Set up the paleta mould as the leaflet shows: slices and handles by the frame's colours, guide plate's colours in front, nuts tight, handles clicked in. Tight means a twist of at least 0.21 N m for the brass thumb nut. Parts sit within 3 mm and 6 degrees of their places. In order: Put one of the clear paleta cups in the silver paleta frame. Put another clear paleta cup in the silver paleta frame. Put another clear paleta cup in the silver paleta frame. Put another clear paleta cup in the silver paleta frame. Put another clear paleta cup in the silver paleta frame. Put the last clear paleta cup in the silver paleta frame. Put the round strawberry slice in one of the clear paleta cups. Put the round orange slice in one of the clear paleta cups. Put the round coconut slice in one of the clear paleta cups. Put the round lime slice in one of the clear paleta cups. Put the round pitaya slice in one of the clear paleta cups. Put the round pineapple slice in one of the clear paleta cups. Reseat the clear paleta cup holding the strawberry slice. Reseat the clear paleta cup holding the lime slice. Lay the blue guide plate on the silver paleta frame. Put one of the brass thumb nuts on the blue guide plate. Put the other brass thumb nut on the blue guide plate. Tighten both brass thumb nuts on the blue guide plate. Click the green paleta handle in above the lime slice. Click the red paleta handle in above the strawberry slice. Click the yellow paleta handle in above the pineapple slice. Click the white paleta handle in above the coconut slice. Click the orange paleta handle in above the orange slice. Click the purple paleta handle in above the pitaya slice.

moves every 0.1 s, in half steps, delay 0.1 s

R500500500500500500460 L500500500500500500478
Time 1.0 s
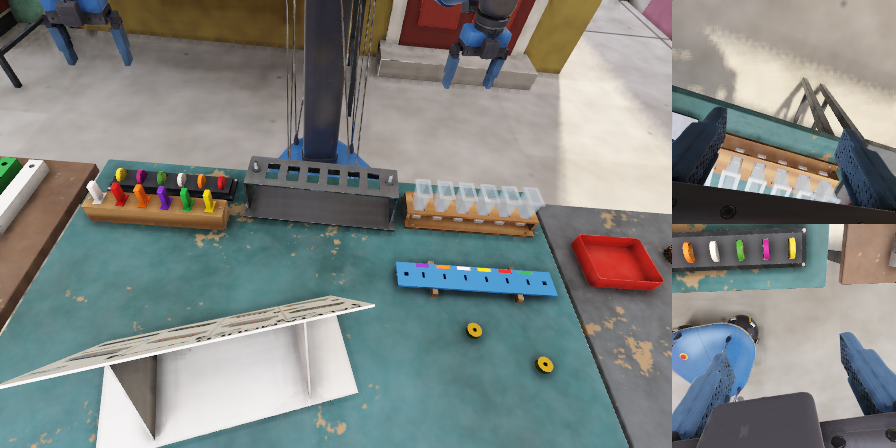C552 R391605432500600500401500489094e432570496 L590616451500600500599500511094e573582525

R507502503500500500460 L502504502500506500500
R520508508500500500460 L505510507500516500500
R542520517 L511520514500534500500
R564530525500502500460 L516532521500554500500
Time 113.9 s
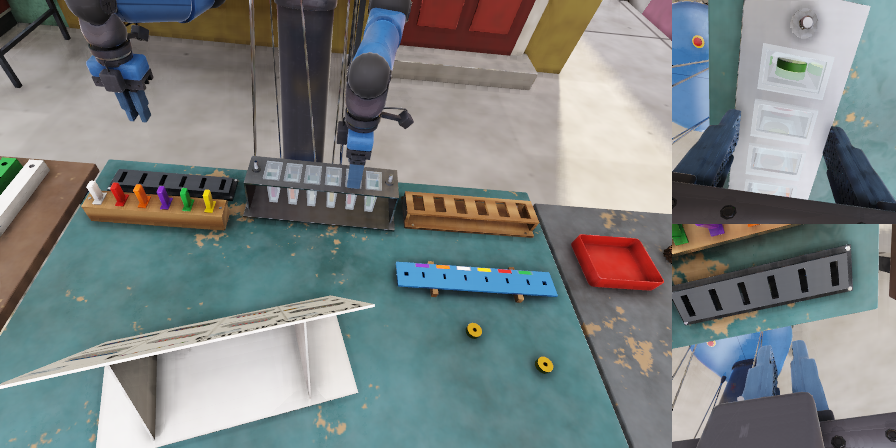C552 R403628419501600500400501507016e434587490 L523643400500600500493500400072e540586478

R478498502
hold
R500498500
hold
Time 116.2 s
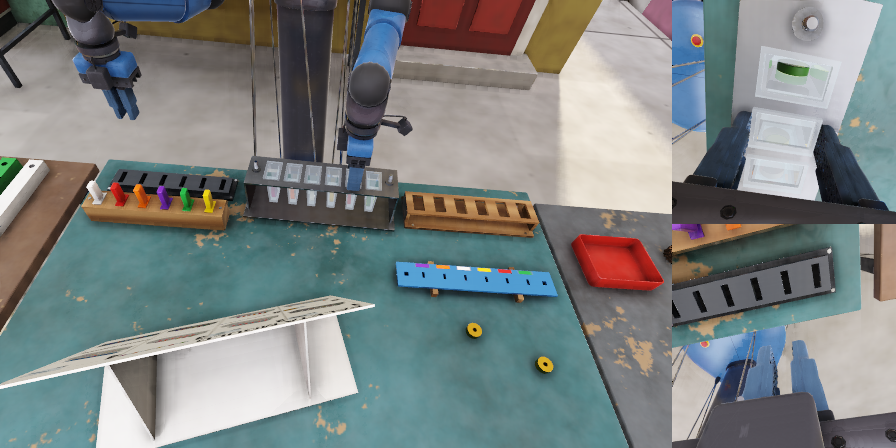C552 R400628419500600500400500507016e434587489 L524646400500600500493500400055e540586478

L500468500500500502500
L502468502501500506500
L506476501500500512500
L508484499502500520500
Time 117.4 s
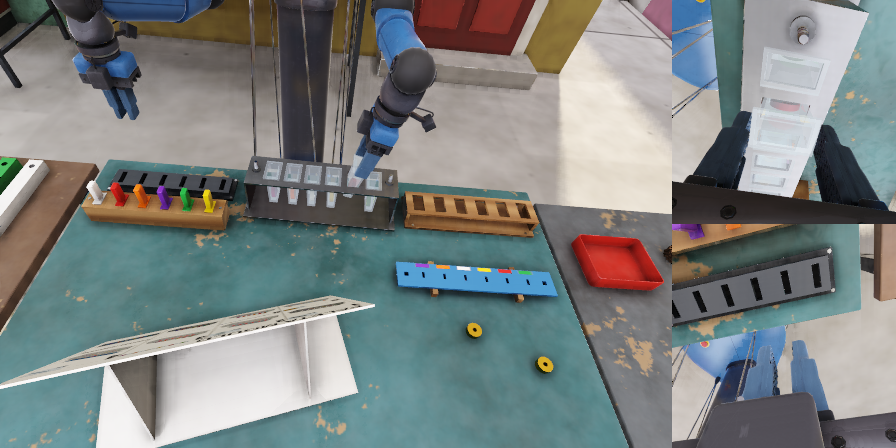C552 R400628419500600500400500507016e434587489 L526637400475597501493500400055e542586478

L492508501499498482500
L490510502497500474500
L490512502497500474500
L492512499498500478500
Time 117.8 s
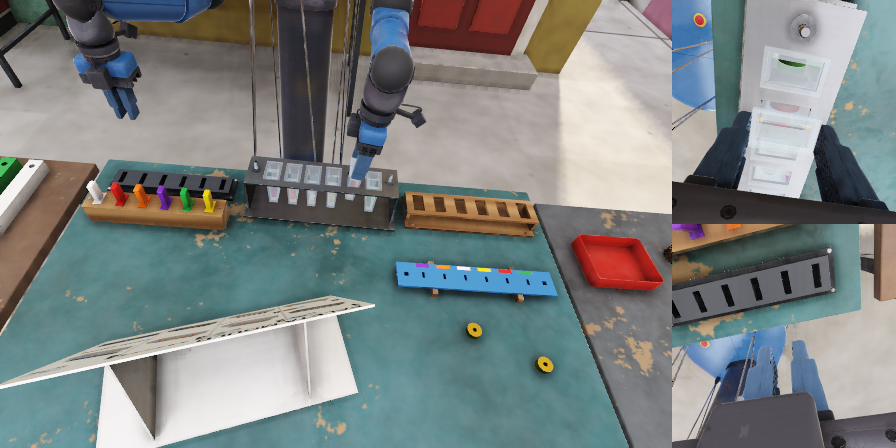C552 R400628419500600500400500507016e434587489 L524640400492600500493500400055e541586479

L494520501499500486500
L496528501501500492500
L500530500
L500526500500500500517
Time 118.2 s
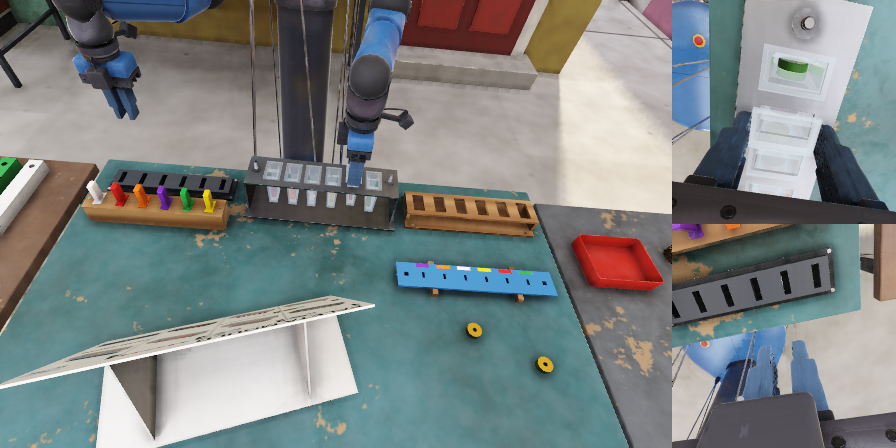C552 R400628419500600500400500507016e434587489 L523645400500600500493500400055e540586478

L500514500
L500504500
hold
hold
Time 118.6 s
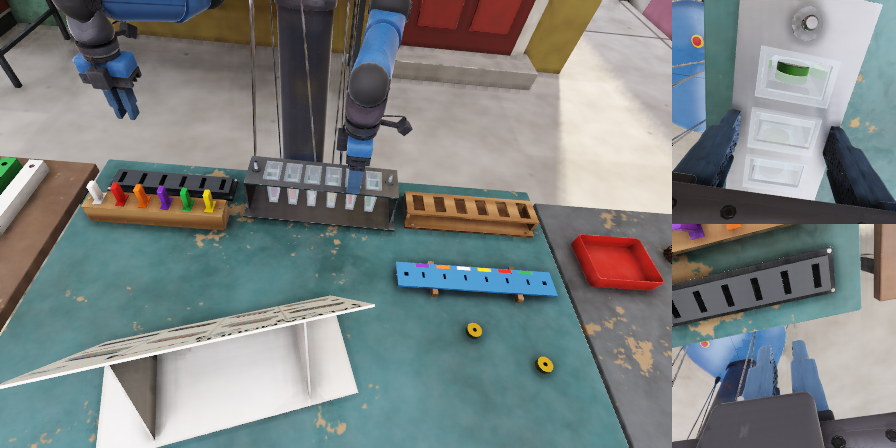C552 R400628419500600500400500507016e434587489 L523647400500600500493500400072e540586478

hold
L504492501
L508486501
L522490498
L538496497
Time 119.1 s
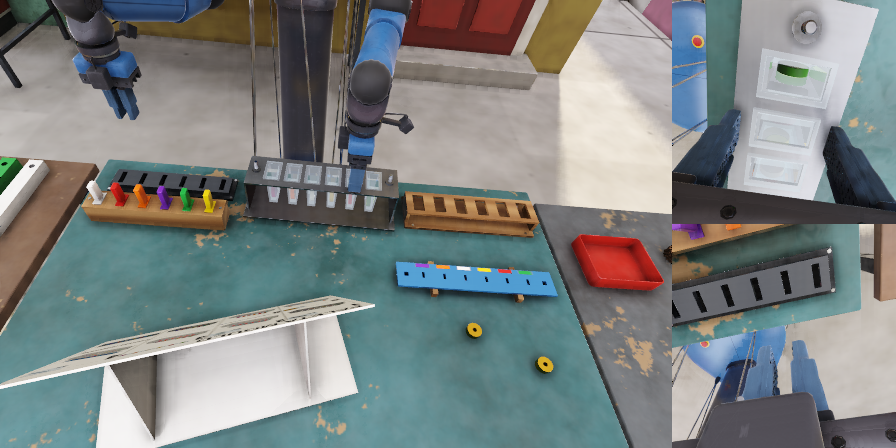C552 R400628419500600500400500507016e434587489 L525646400500600500493500400072e541586478

L544498498
L542502498
L528508499
L514512499
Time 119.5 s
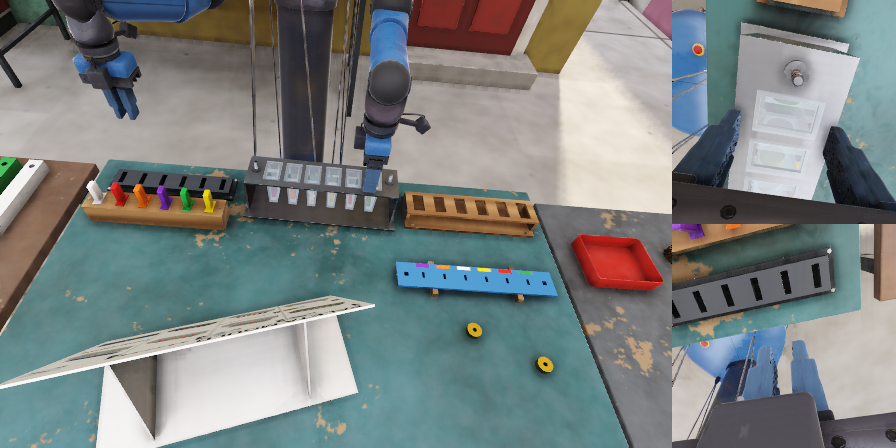C552 R400628419500600500400500507016e434587489 L534646399500600500493500400072e541586479

L504508499
hold
hold
L500500500500500500479
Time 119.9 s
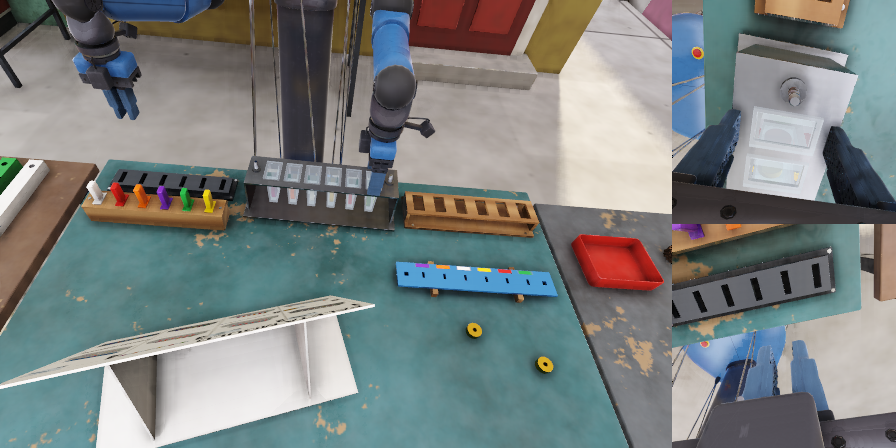C552 R400628419500600500400500507016e434587489 L535647399500600500493500400072e541586479

hold
hold
hold
hold
hold
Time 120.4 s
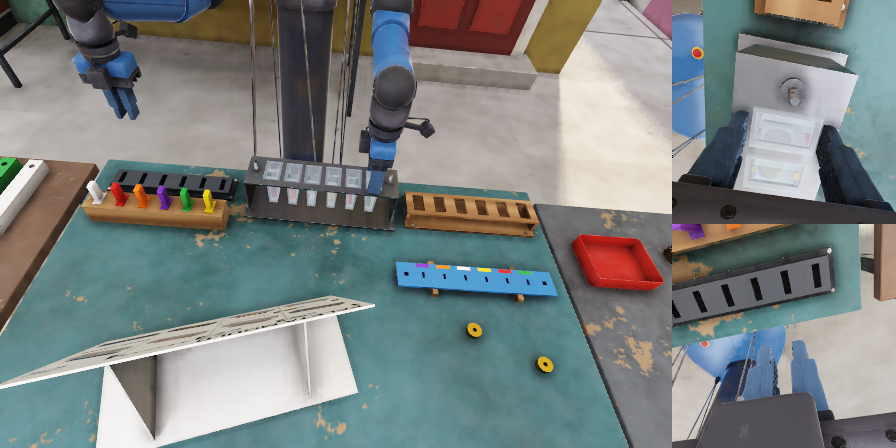C552 R400628419500600500400500507016e434587489 L535647399500600500493500400055e541586478

hold
hold
L500486500
L500474500
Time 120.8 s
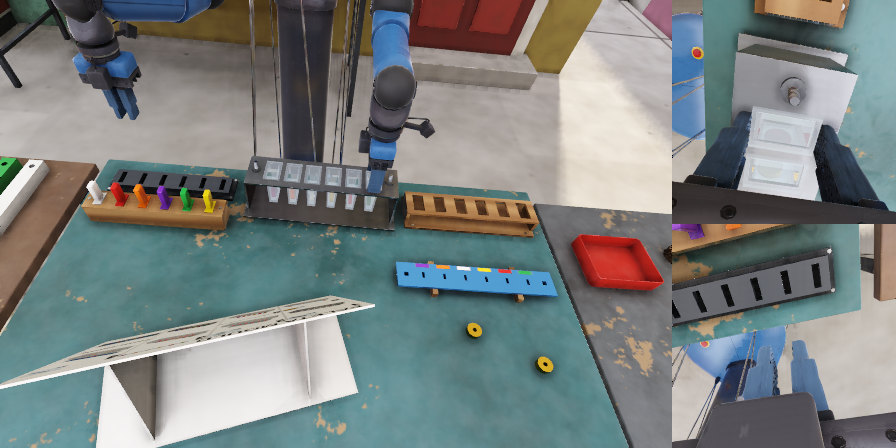C552 R400628419500600500400500507016e434587489 L535647399500600500493500400055e541586478

L502468500498500502500
L502468502499500506500
L504476501503500514500
L508484499502500520500
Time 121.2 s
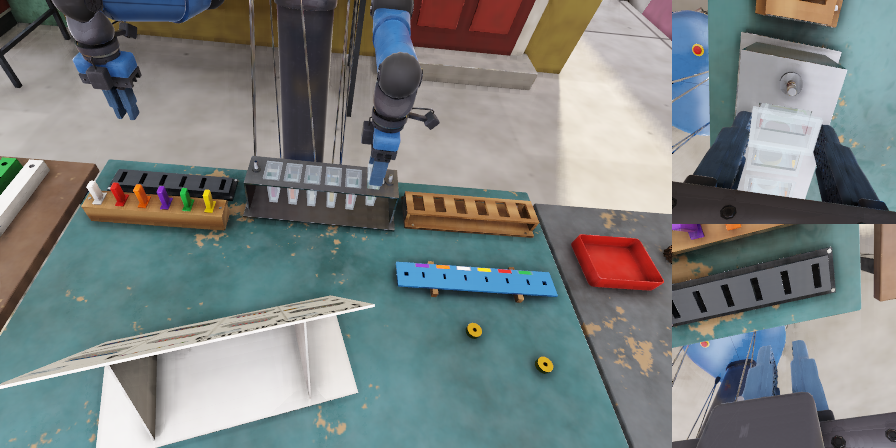C552 R400628419500600500400500507016e434587489 L535640399496600500493500400055e542586479

L512488498502500524500
L512488500503500526500
L508490501502500520500
L504494499500500512500
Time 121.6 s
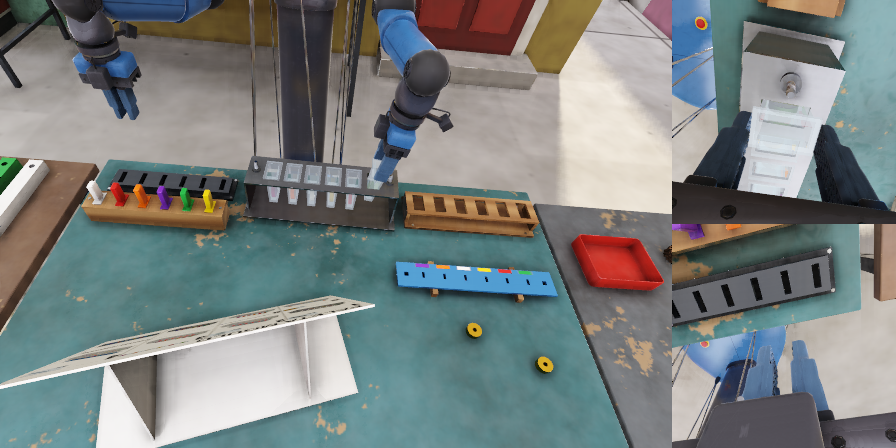C552 R400628419500600500400500507016e434587489 L537638399480598501493500400055e543586478

hold
hold
L498502500499500496500
L496504501500500490500
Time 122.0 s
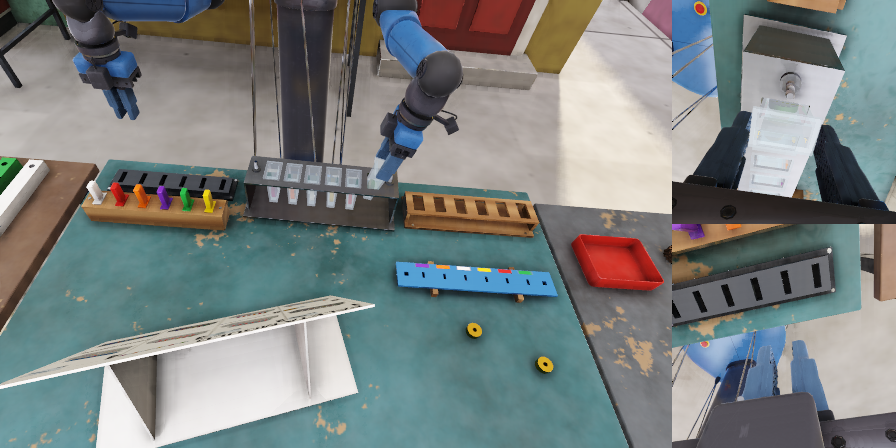C552 R400628419500600500400500507016e434587489 L538637399474597502493500400055e543586477

L492506501499500482500
L490510502497500474500
L490512502497500474500
L492512501498500478500
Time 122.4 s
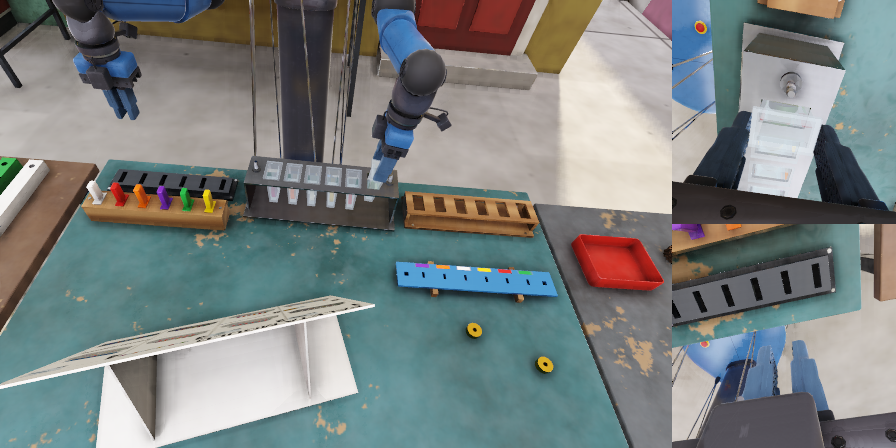C552 R400628419500600500400500507016e434587489 L536639399487599501493500400055e542586478

L494520501499500486500
L498530500501500492500
L500530500
L500526500500500500517
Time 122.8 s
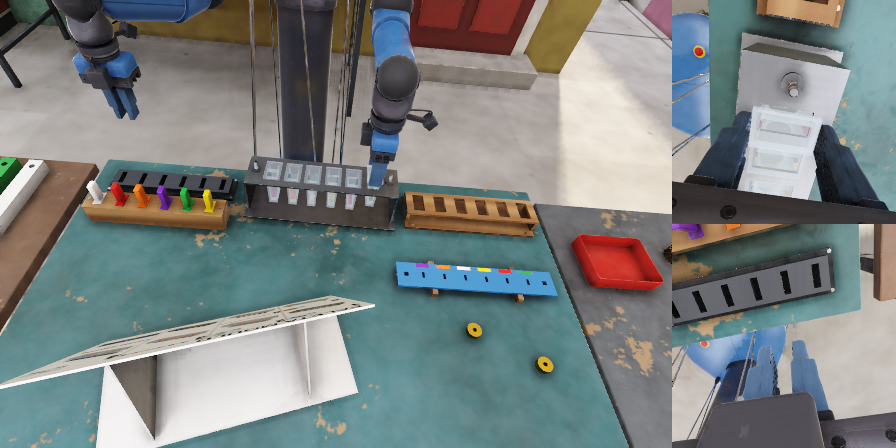C552 R400628419500600500400500507016e434587489 L535645399500600500493500400055e541586479

L500514500
hold
L500500500
hold
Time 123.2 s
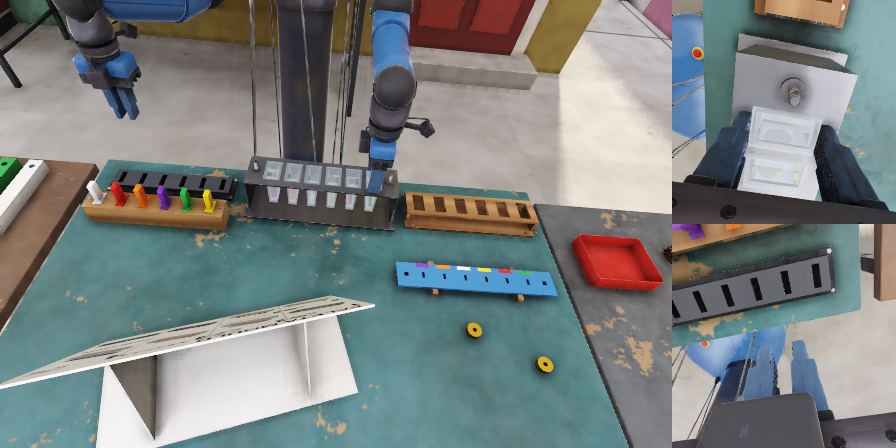C552 R400628419500600500400500507016e434587489 L535647399500600500493500400069e541586478

hold
hold
hold
L500486500
L502472502500498500504
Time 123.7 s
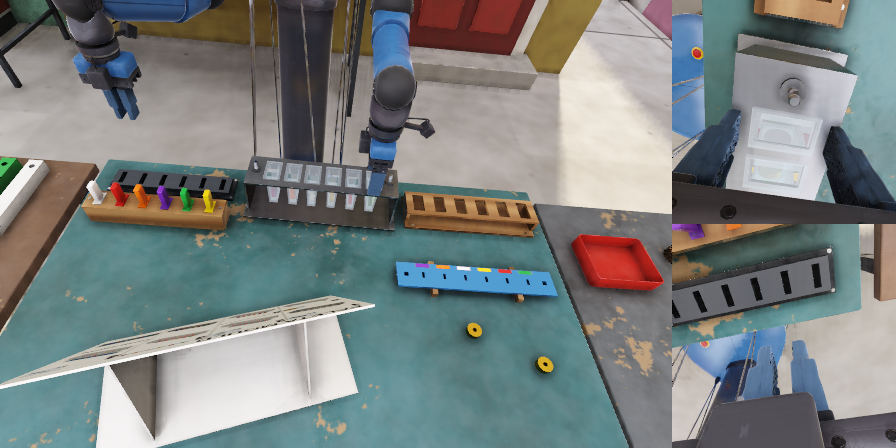C552 R400628419500600500400500507016e434587489 L535647399500600500493500400072e541586479

L511462502500492500500
L523462504500488500500
L540474505500484500500
L558492507500480500500
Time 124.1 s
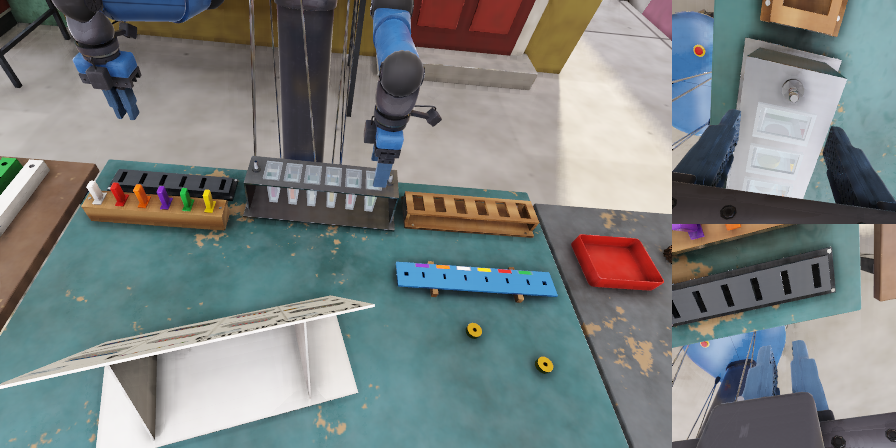C552 R400628419500600500400500507016e434587489 L538640399500600500498500400072e542586479

L577508508500474500500
L587520510500470500500
L585538511500468498500
L579554510500466498500
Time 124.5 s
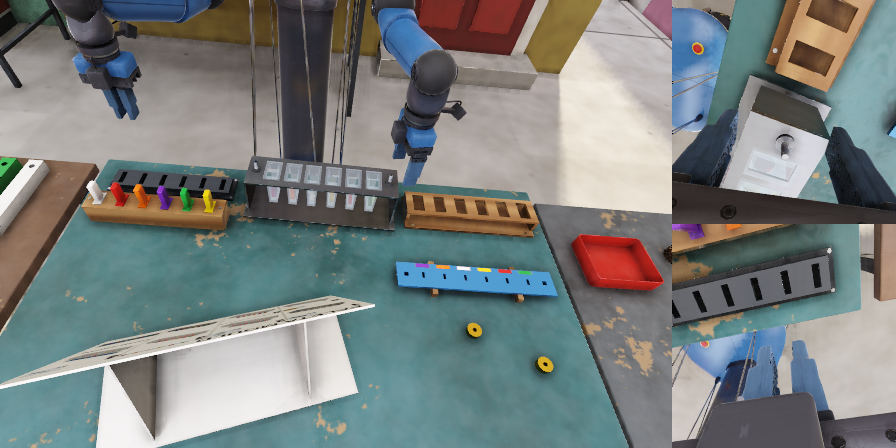C552 R400628419500600500400500507016e434587489 L554641401499600500517500402076e543586481

L573558509500468498500
L564554506500472498500
L547540503500480500500
L529524503500486500500
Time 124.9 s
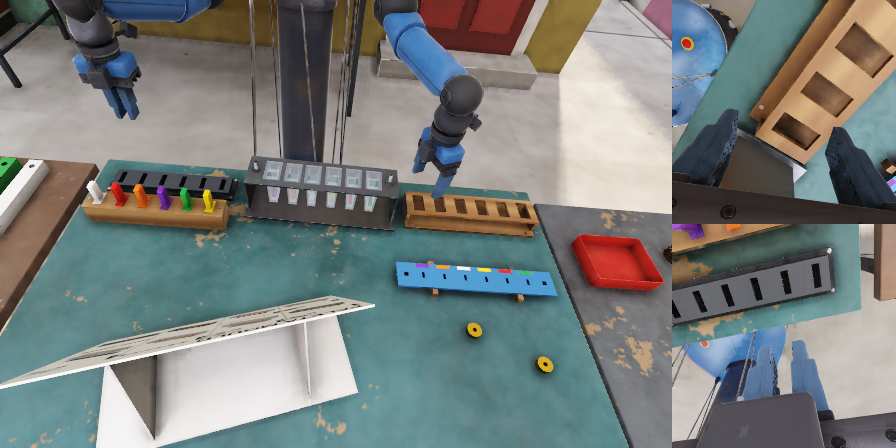C552 R400628419500600500400500507016e434587489 L571654404499600500542500409076e545586478

L513510502
hold
hold
hold
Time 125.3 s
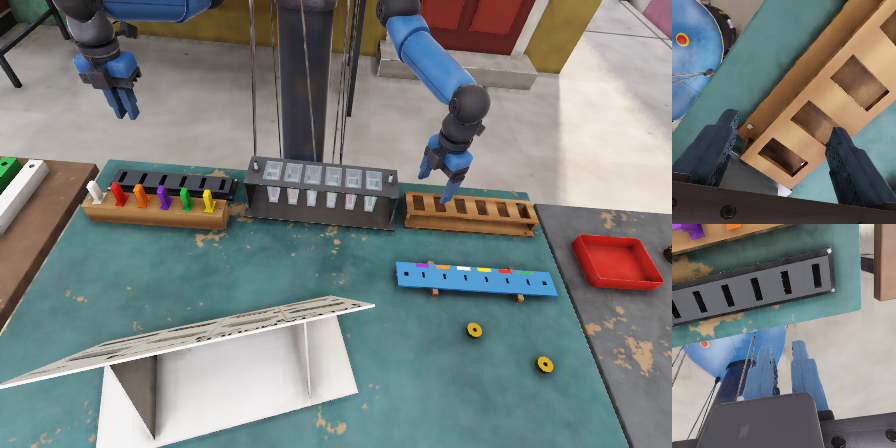C552 R400628419500600500400500507016e434587489 L574657404499600500546500411076e545586478

hold
hold
B500502498
B500508493
L502500500 B501516486
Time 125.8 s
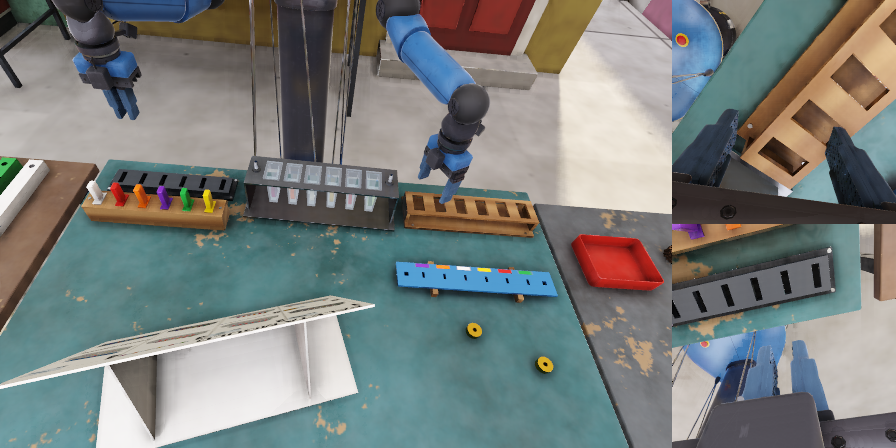C552 R400628420500600500400500508016e435587490 L573656404500600500545500411076e546586477

B501524480
B502532473
B502539467
B503545461
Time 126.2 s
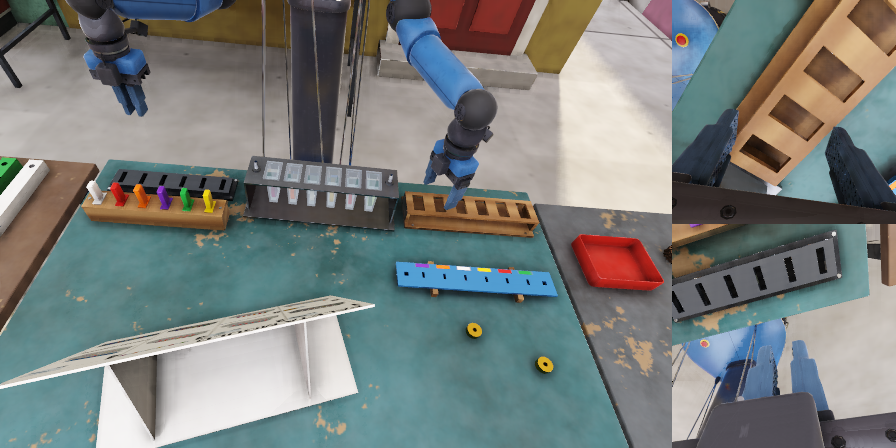C552 R404628424501600500401501513016e443587492 L577656398500600500540500408076e554586473

B504549457
B504553454
B504555452
B504557450
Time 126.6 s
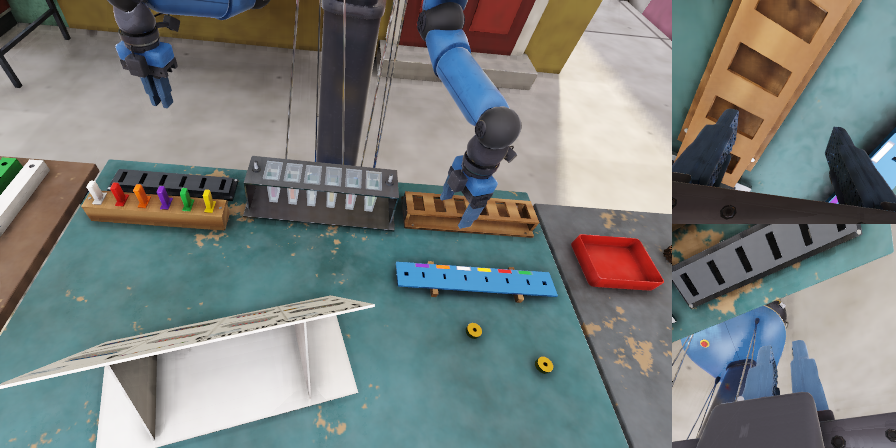C552 R418628434500600500404500528016e469587495 L584656382500600500526500403076e575586459

B505557451
B505556451
B504553453
B503550457
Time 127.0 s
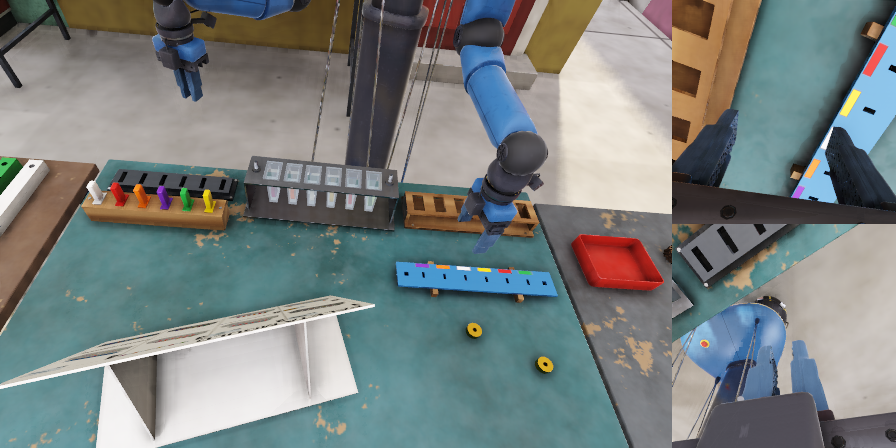C552 R433628442500600500409500542016e492587495 L589657365499600500511500401076e591586442

B503545461
B503539465
B502532472
B501525478
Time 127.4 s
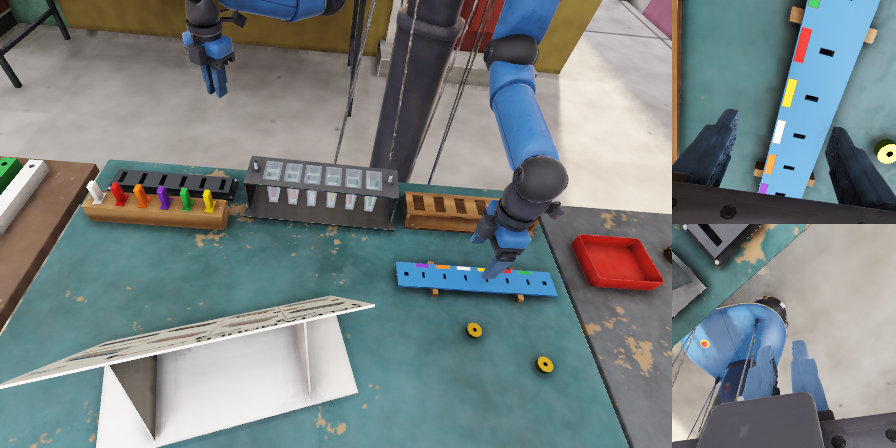C552 R445628446500600500415500553016e508587492 L591657352499600500499500400076e601586430

B501518485
B500509492
hold
hold
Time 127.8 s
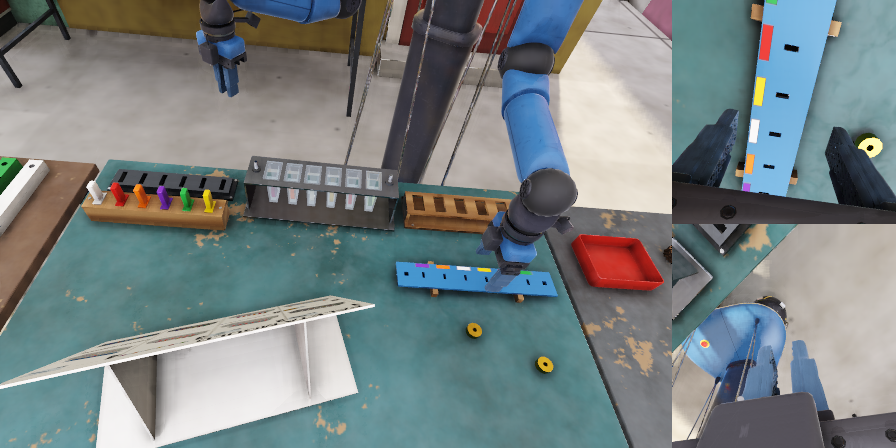C552 R449628447500600500417500556016e513587491 L592657347499600500495500400076e603586426

hold
hold
hold
hold
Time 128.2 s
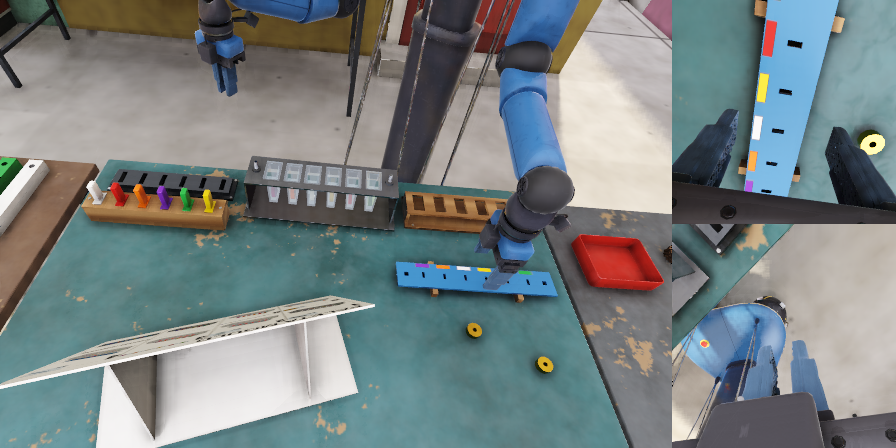C552 R448628448500600500417500556016e512587492 L591656348500600500495500400076e603586426

L498512502
L495526505
L495538505
L498544502
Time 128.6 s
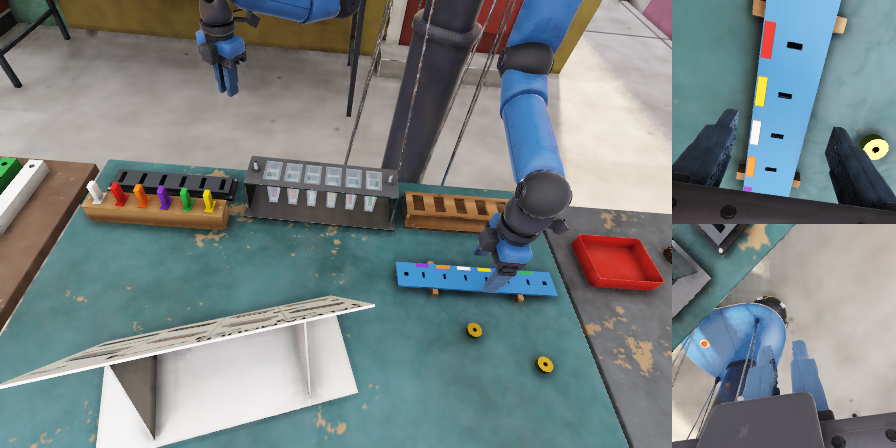C552 R448628447500600500417500556016e513587491 L591660348499600500495500400076e603586426

L500540502
L502532500
L502516498
L500504500
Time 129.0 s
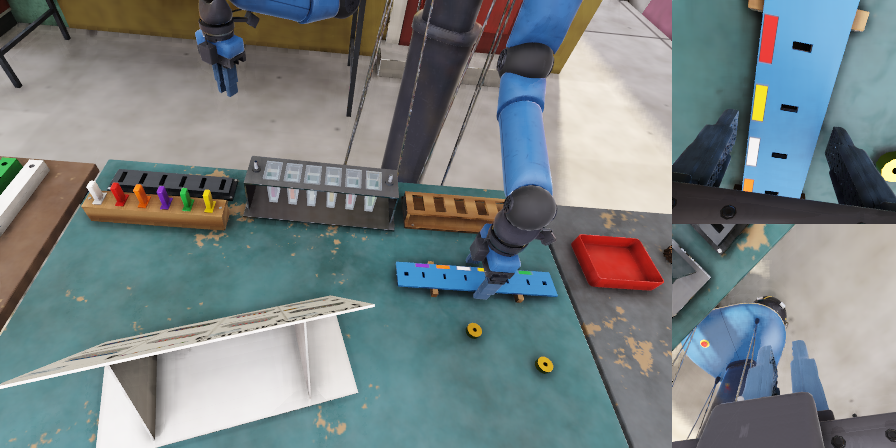C552 R448628448500600500417500556016e512587492 L591669349500600500495500400076e603586424

hold
L500498502500500500474
L500498500
hold
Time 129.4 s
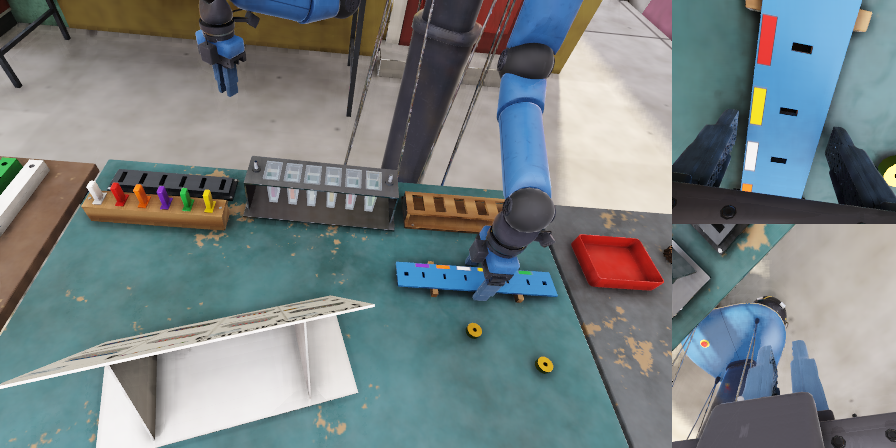C552 R448628448500600500417500556016e512587491 L591669349500600500495500400076e603586424

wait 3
L500500500500500500492
hold
hold
L500486500
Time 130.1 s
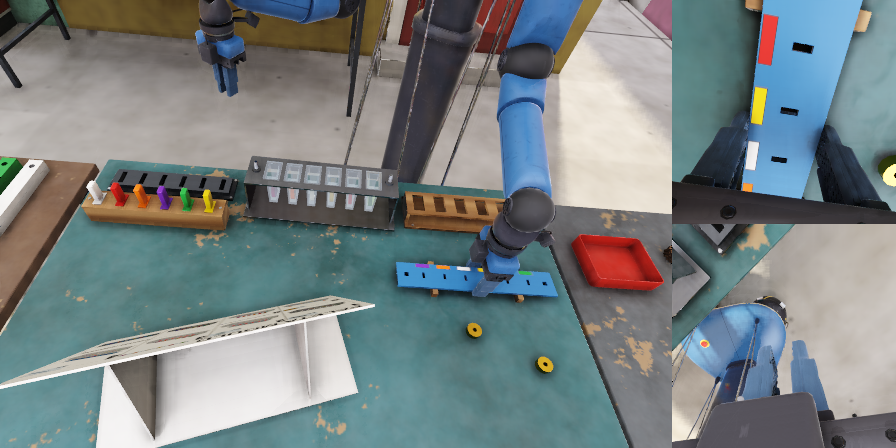C552 R448628448500600500417500556016e512587491 L591669349499600500495500400057e603586424

L498470502
L492452510
L483436519
L468434534
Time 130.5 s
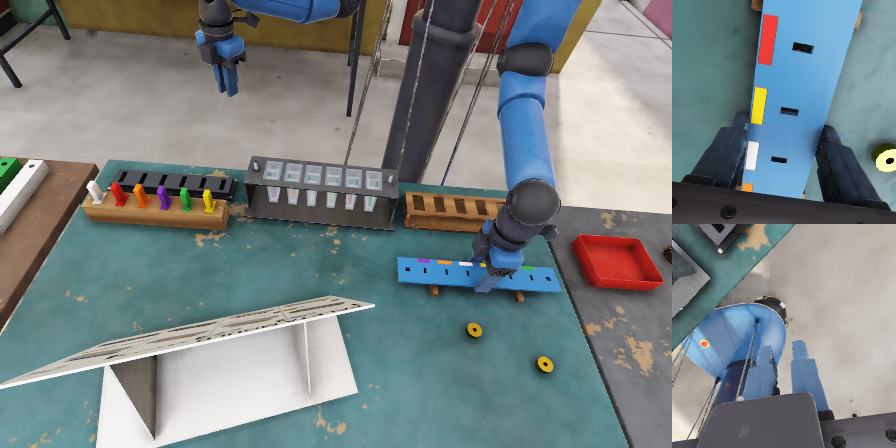C552 R448628447500600500417500556016e512587491 L590663349500600500495500400057e603586426

L452440548
L443444555
L438448558
L433456557502502500500
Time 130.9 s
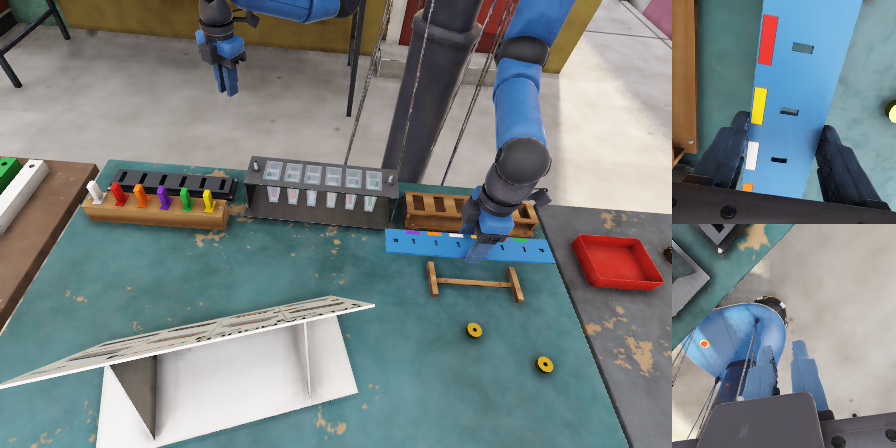C552 R448628448500600500417500556016e512587491 L580649359500600499496499400057e605587435

L427462556
L420472553
L418482552
L413490549500502502500
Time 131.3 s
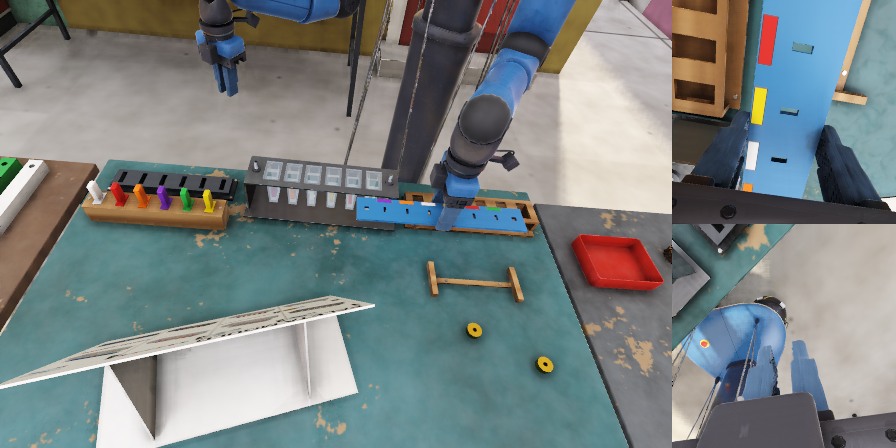C552 R448628448500600500417500556016e512587491 L562640372501600500495500400057e607586438

L411496547
L411500547
L411500547
L409498545
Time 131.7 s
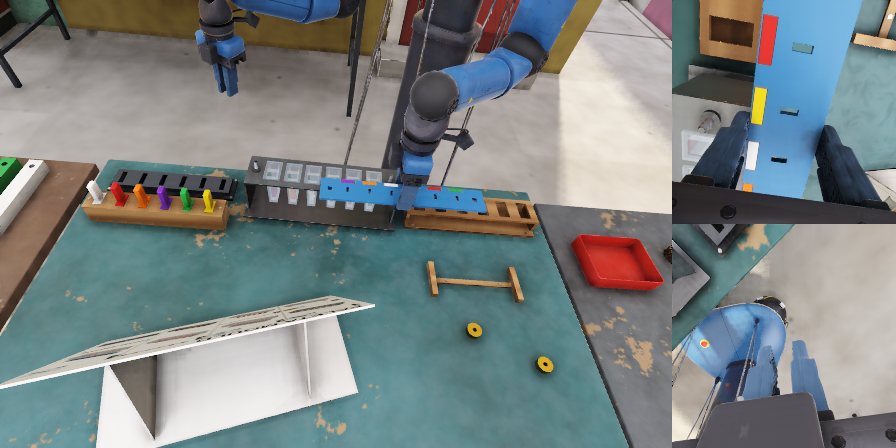C552 R448628448500600500417500556016e512587491 L545639382500600500494500400057e605587435

L409500545
L409500545
L411498545
L415498544
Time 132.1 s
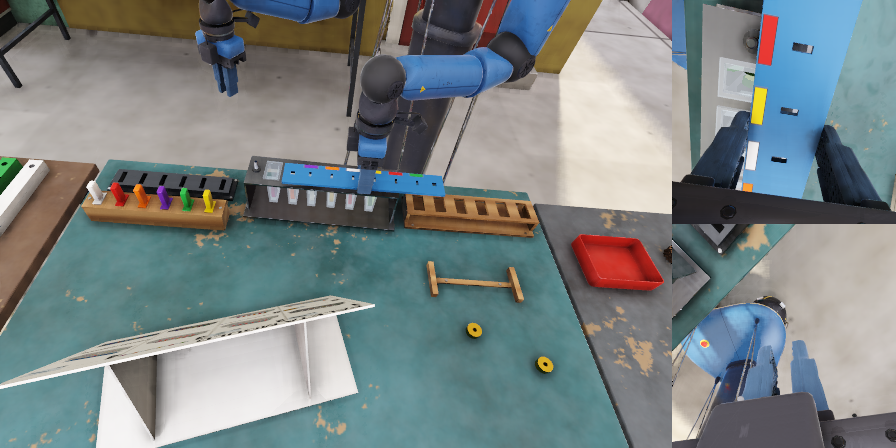C552 R448628448500600500417500556016e512587492 L523639393500600500494500400057e592585429

L422500541500502502500
L443500531
L465498519
L483498507
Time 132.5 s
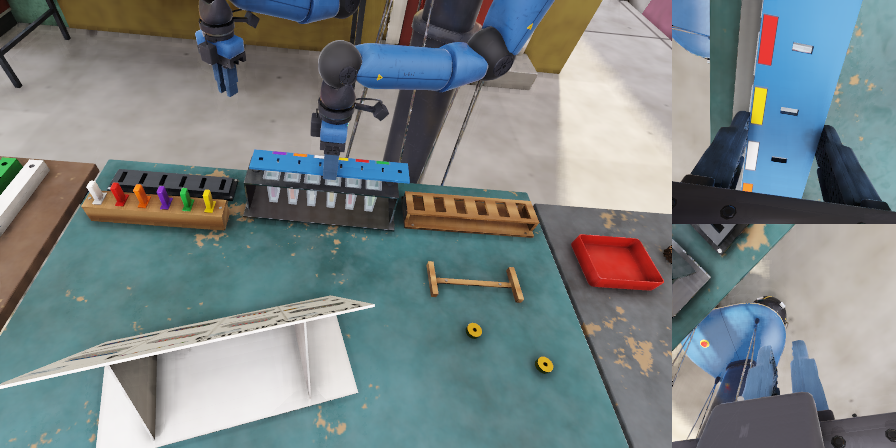C552 R448628448500600500417500556016e512587492 L508639400500600500493500400057e583584427

hold
hold
hold
L500506502
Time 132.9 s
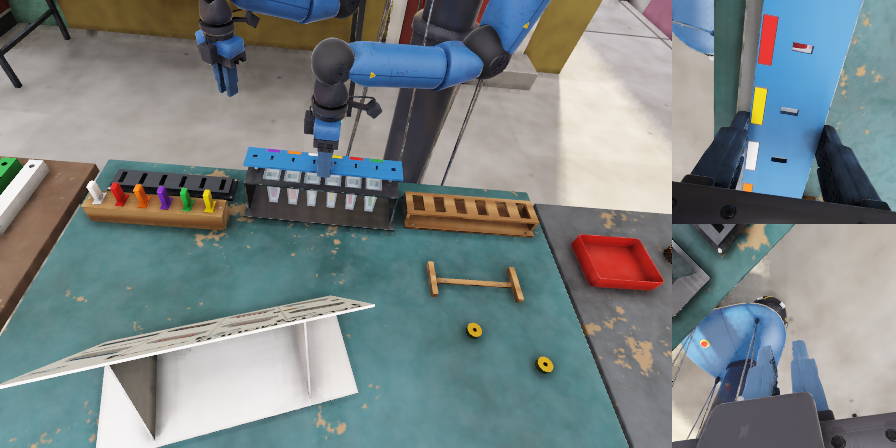C552 R448628448500600500417500556016e512587492 L507639401499600500493500400057e583583427

L500512502502500498500
L500514502
L500512500
L500510500
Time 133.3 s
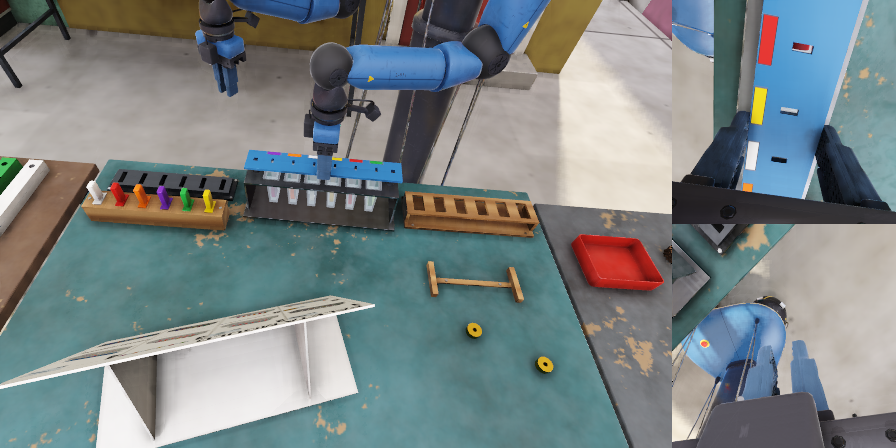C552 R448628448500600500417500556016e512587492 L507641401501600501493501400057e582583427

L500508500
hold
hold
hold
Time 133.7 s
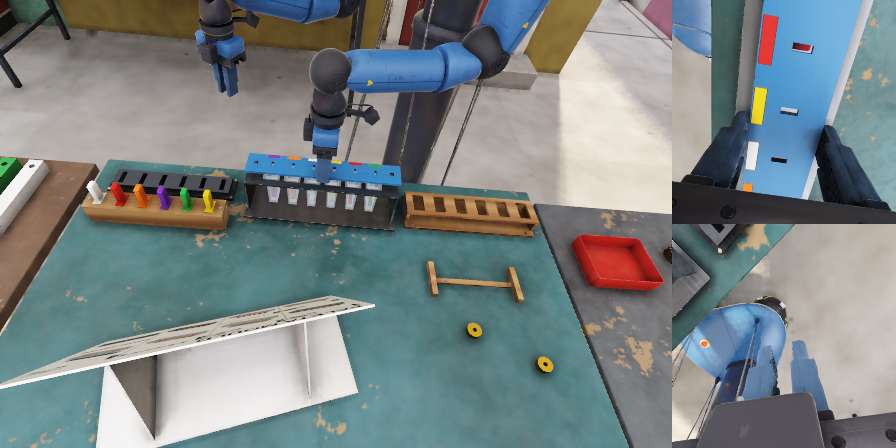C552 R448628448500600500417500556016e512587492 L507643401500600501493501400057e582583427

L500506500
L500514500
L502518500
L500516500500500502517
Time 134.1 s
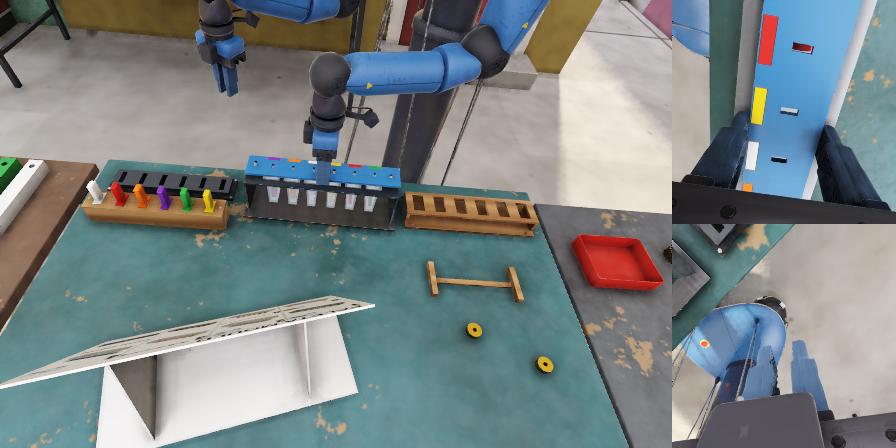C552 R448628448500600500417500556016e512587492 L507645401501600501493501400057e582583427

hold
L502502502
hold
L500500500
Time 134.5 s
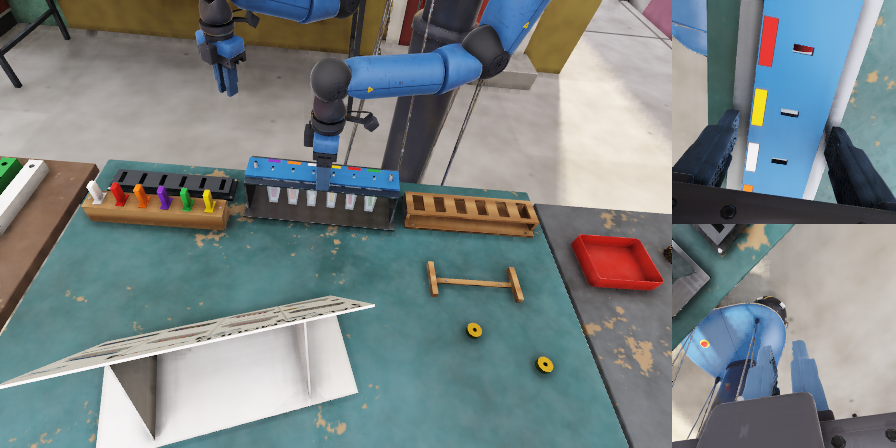C552 R448628448500600500417500556016e512587491 L507647401500600501493501400074e582583427

hold
hold
L500484500
L502470498498500498474
L509466492498492498500
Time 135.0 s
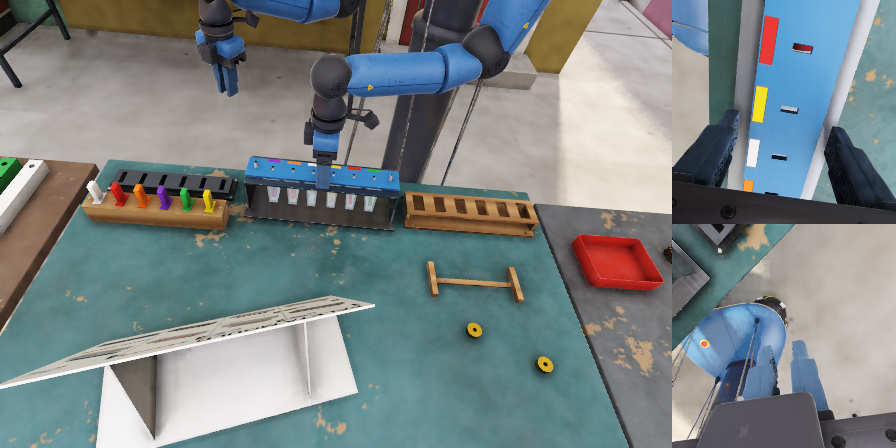C552 R448628448500600500417500556016e512587491 L507645401500600500493500400074e582583427

L519470484500482500500
L540484464500462500500
L559496446500444500500
L571500436500432500500
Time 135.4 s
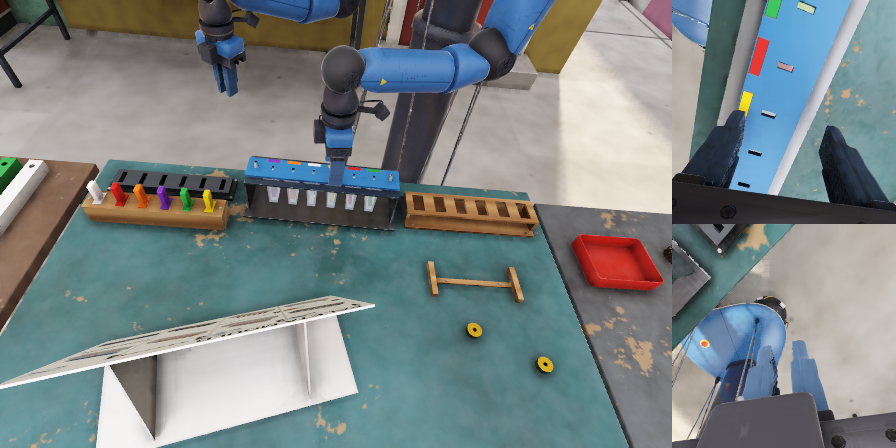C552 R448628448500600500417500556016e512587492 L515640393500600500521500402051e588585427

L575500431500428500500
L576500429500426500500
L578502428500424498500
L578502428500424498500
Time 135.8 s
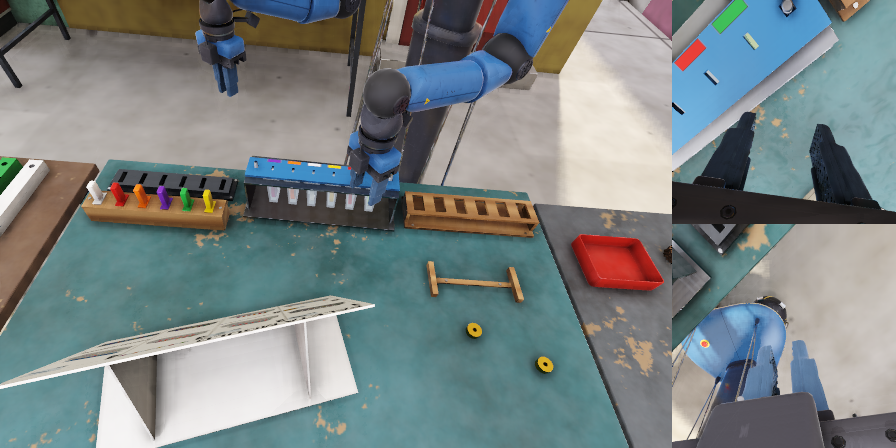C552 R448628448500600500417500556016e512587491 L530640380499600501565501424048e594586427

L578502428498424498500
L578502428498426498500
L578500428500426498500
L578500426500424500500
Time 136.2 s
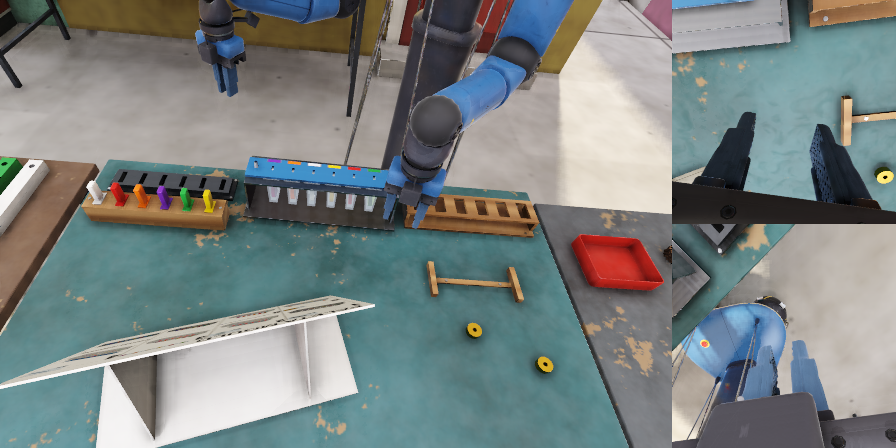C552 R448628448500600500417500556016e512587492 L548640364500600500596500473048e598586426

L576502427498424498500
L576502427498424498500
L576500427500426498500
L576500427500426498500
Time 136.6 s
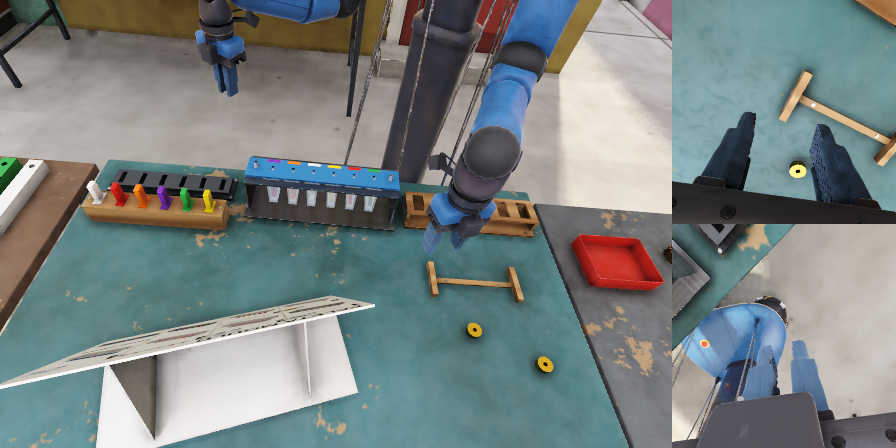C552 R448628448500600500417500556016e512587492 L567641346500600501593500538048e598585419

L576500429498424498500
L576500429498424500500
L576500429500424500500
L576500429500426498500
